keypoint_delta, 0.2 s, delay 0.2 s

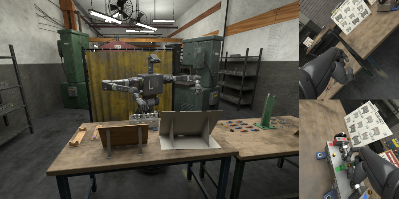R -65 450 1237, 0 100 0, 80 0 -60, 5, tips 9 32 106, 27 59 108, 7 45 69, -10 42 61, -22 40 55. L 536 386 1596, -1 100 -7, 11 7 99, 12, tips 17 -28 107, 18 -66 108, 6 -43 74, -10 -40 66, -22 -39 60. Base. Camera 590, 0 26 97, 100 1 0

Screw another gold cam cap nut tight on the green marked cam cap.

R500500500504500496496500502t505510498i495489497m500500499r500500500l501500500 L500500500501501504500500495t500500500i500500500m500499499l500500500 B500500500
